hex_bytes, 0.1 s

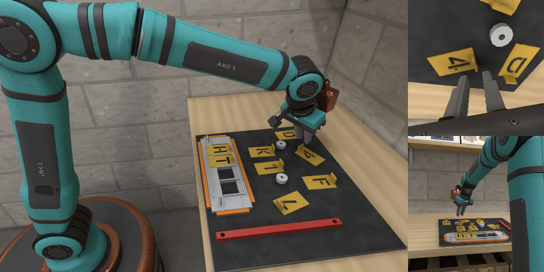R 286 442 571, 31 93 21, -56 0 83, 21. Camera 507, -2 60 80, 100 3 0

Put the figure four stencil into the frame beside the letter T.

8228098597F97F37F2CF3
